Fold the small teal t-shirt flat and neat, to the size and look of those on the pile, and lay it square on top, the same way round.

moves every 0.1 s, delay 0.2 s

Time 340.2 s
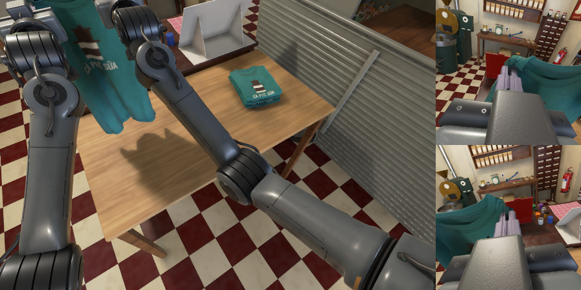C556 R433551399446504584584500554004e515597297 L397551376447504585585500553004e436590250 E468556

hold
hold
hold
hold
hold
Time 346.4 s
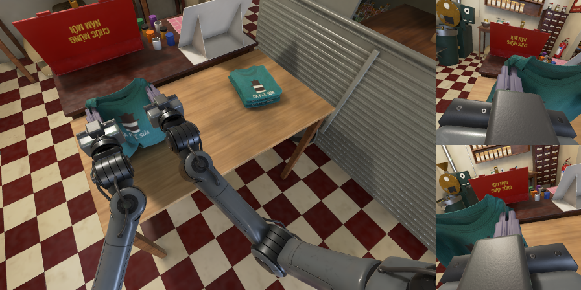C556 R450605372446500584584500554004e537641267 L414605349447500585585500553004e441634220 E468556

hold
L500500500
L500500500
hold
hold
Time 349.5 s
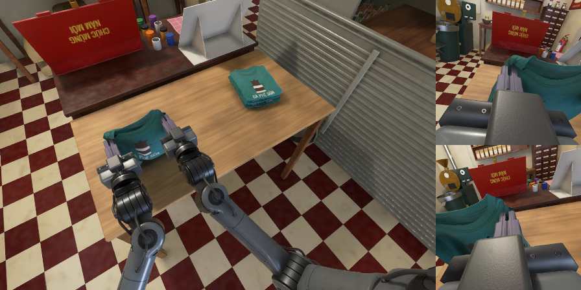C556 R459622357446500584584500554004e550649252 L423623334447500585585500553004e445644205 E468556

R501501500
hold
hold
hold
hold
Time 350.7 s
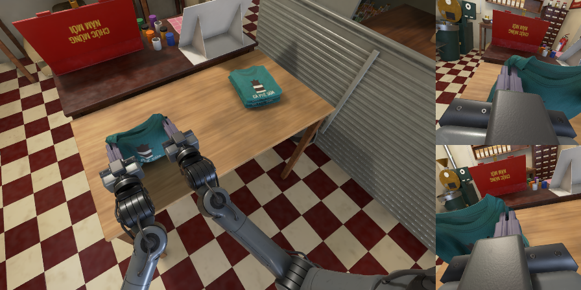C556 R460623357446500584584500554004e551649251 L423623334447500585585500553004e445644204 E468556

R497500504 L497500504 B495500500
R496500506 L496500506 B494500500
R496500507 L496500506 B493500500
R496500507 L495500507 B491500500
R496501508 L495500508 B490500500
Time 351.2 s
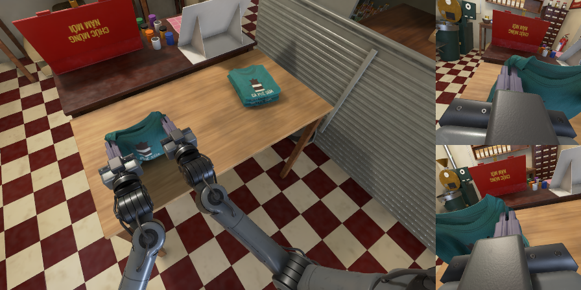C556 R458623360446500584584500554004e549648253 L422623337447500585585500553004e445643206 E468556

R495501508 L494500508 B489500500
R494500510 L493500509 B489500500
R494499511 L493500510 B488500500
R493500512 L493500511 B487500500
R493500512 L493500511 B486500500
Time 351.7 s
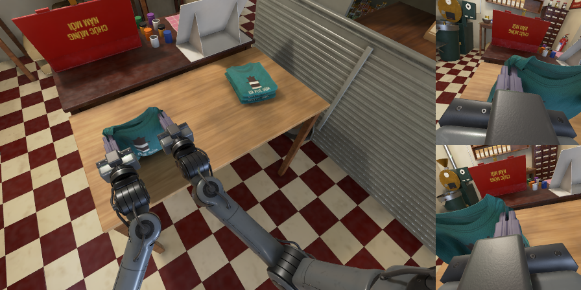C556 R455623365446500584584500554004e546647258 L418623342447500585585500553004e444641210 E468556

R493500511 L492500512 B485500500
R492500512 L491500513 B485500500
R492500513 L491500513 B485500500
R492500514 L491499513 B484500500
R492500514 L492499513 B484500500
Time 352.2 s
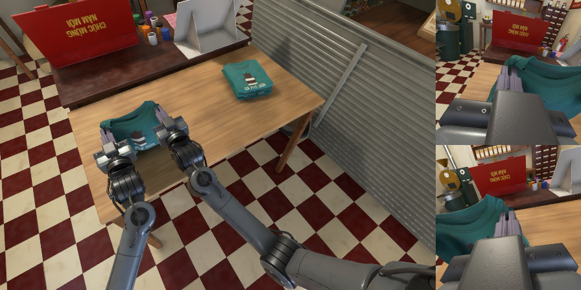C556 R450624372446500584584500554004e542644263 L414624349447500585585500553004e444638216 E468556

R492501513 L492500513 B484500500
R492500514 L491501514 B483500500
R491499515 L490500514 B483500500
R492500514 L491500513 B484500500
R492500514 L491500513 B484500500
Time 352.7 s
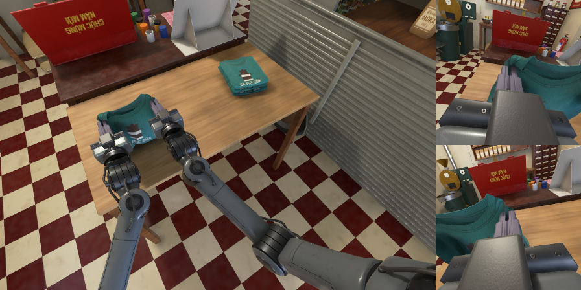C556 R445623380446500584584500554004e537639270 L409623357447500585585500553004e443633223 E468556

R492500514 L491499513 B484500500
R492500513 L491500513 B484500500
R492500512 L492500513 B485500500
R492500513 L492500512 B485500500
R493499513 L492500512 B486500500
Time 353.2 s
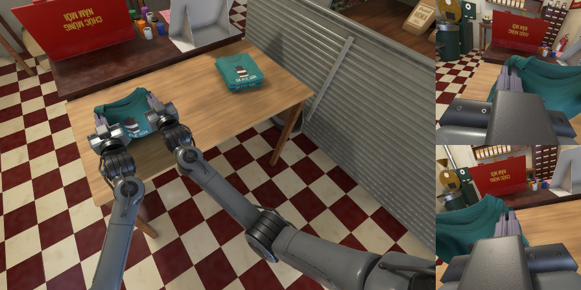C556 R441624387446500584584500554004e532634276 L404623364447500585585500553004e443627230 E468556

R493500511 L493499511 B486500500
R494501510 L493500510 B487500500
R494500510 L493500509 B488500500
R494500510 L493499509 B489500500
R495499509 L494499509 B490500500
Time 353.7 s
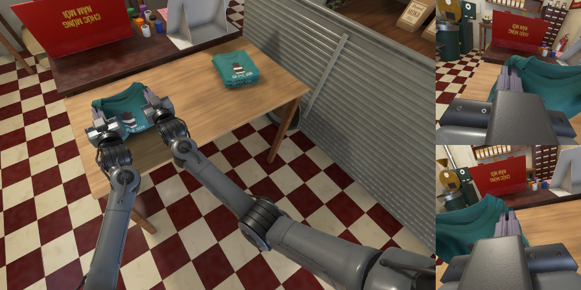C556 R437624393446500584584500554004e528628281 L400624370447500585585500553004e444620236 E468556

R496499508 L495500508 B491500500
R496500507 L496500506 B492500500
R496500506 L496500505 B493500500
R497500505 L496500505 B494500500
R498500504 L497500504 B495500500
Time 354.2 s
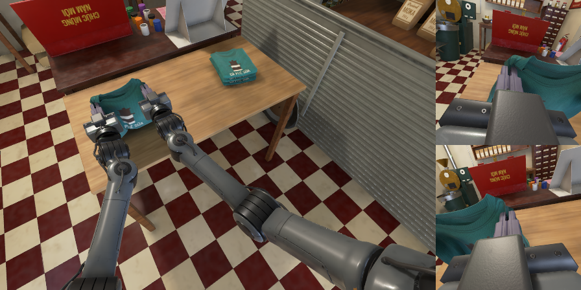C556 R434624397446500584584500554004e525623285 L398623374447500585585500553004e444614241 E468556

R499500503 L498499503 B497500500
R499500502 B498500500
R499499502 L499500501
hold
hold
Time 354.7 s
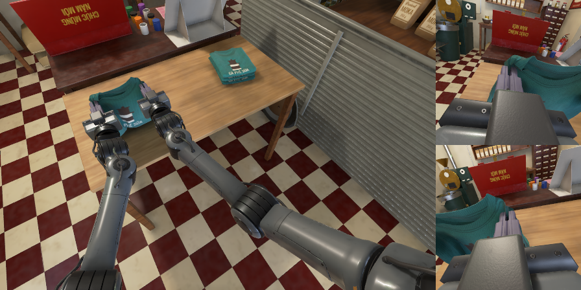C556 R433623399446500584584500554004e524621286 L397623376447500585585500553004e445611243 E468556

R500500500 L500500500500500500500
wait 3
R502502498 L501503498
R503506495 L503506495
R506510491501500500500 L505510490501500501500
R508513488501500501500 L507512487
